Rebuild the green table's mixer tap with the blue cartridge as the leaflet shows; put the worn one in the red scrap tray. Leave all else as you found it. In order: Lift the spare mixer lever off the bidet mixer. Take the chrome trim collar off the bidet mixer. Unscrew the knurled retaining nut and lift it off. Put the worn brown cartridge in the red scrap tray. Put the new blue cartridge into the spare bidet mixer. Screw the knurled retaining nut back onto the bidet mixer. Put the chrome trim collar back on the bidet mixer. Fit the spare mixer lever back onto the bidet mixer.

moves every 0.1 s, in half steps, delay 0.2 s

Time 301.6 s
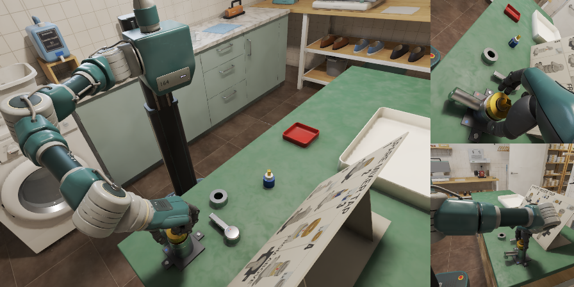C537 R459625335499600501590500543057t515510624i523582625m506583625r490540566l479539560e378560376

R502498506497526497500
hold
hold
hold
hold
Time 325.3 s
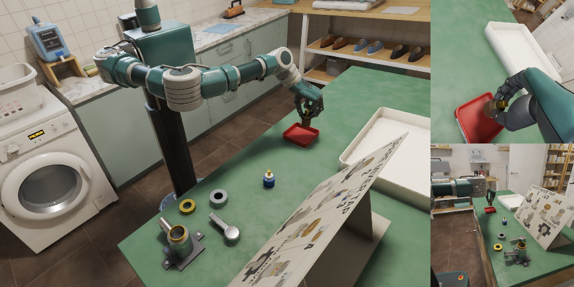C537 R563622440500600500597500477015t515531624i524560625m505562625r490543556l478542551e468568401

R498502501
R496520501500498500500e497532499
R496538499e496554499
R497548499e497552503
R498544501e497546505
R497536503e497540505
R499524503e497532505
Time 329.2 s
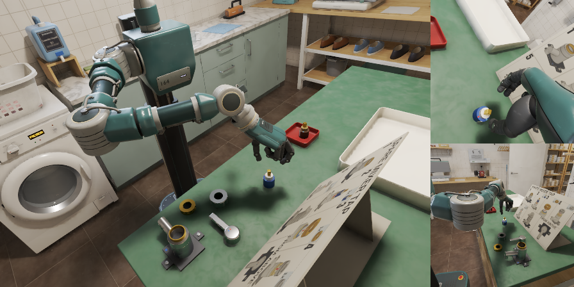C537 R523622385500600500598500478050t514514625i524579626m506579625r490541566l478539560e418574373

hold
R501500502
hold
hold
R502500506
R504500505
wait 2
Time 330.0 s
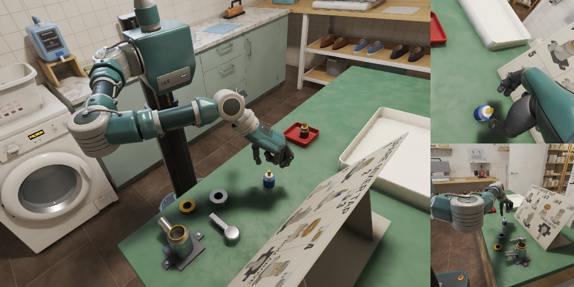C537 R523623385500600500598500478050t514514625i524579626m506579625r490541566l478539560e418575373

hold
R496518501t501505500i500495500m500495500
R496536499
R496544501502500499500t500505500i500494500m500495500
R499544503i500498500m500499500
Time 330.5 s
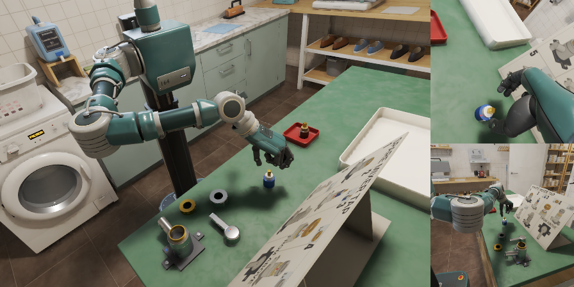C537 R523628384500600500598500478042t515518625i524575626m506575625r490541566l478539560e417577373

R499538503t500509498i499496499m500496499r500500499l501501499
R501526504t500501500i500499500m500499500r500499500l501500500
R501514504t501507499i500496499m500496499r500500499l501500499
Rt500497501i500501501m500501501r500500501l500500501
Ri500501500
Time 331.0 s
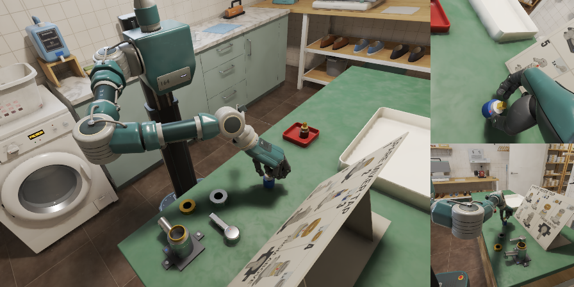C537 R523636384500600501598500478034t515523624i524572625m506572625r490540565l479539559e417581374

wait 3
Rt500506500i500495500m500494500
hold
Rt500506500m500494500
Rt500505500i500495500m500494500
Rt500505500i500495500m500494500
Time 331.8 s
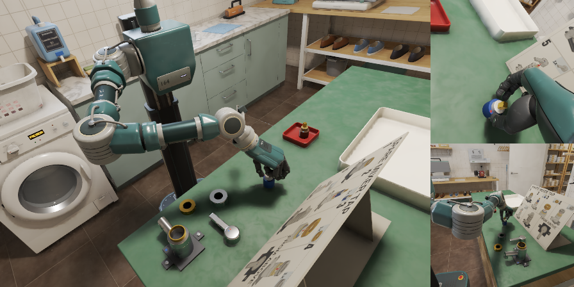C537 R523636384500600500598500478027t515526625i524568625m506568626r490540566l479539560e417581374

Rt500505500i500495500m500494500
Rt500500499i500495500m500499500
Rt500500499i500495500m500499499
Rt500502499i500499500m500497499
Rt501511498i499498499m500494498r500500499l500500499
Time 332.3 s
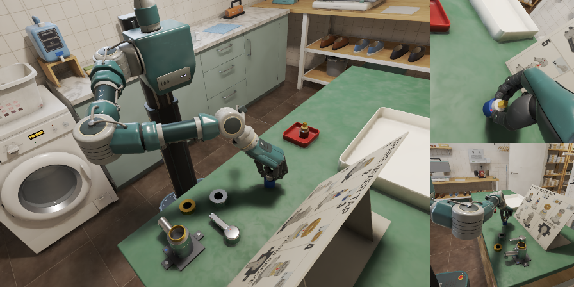C537 R523636384500600500598500478019t515528625i524562626m507563626r490540566l479539560e417581374

Rt501517496i499496498m499492497r500500497l500500497
Ri499495498l501500497
Ri499494498r500500497
Rm500492497r500500497l501501497
R499488503t501515496
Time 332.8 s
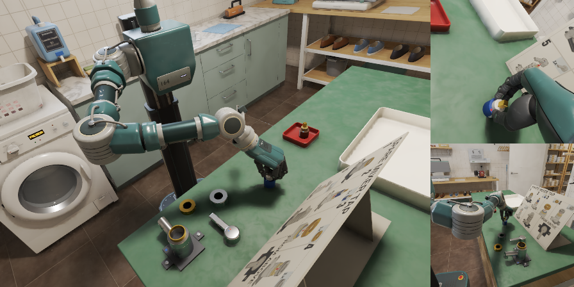C537 R523636384500600500598500478016t515531624i524561625m506562626r490540564l479539557e417581374

R498466501i499494498m500491496r500500497
R492444494498504501500t501516495r500500497l500500498
R479430486500512500500i499493498l500500498
R459430471500522500500r500501497l500500498
R439440455501530502500t500517495l500501498
